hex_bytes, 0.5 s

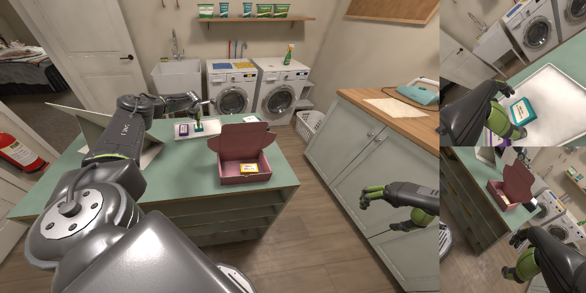R 424 399 152, 1 100 -1, -51 2 86, 49, tips 15 15 125, 24 79 125, 6 79 125, -10 40 66, -22 39 59. L -133 508 733, 0 100 1, 22 0 -98, 77, tips 15 0 125, 24 -92 125, 6 -92 125, -10 -40 66, -21 -39 60. Base. Head 37 44. Camera 1417, 0 70 72, 100 0 0

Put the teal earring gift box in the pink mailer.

8008008008008008007BB8008008008008008008008008008008008008008008008008049A180080080032D800800800800800800800800800800800800800800800800800800800800
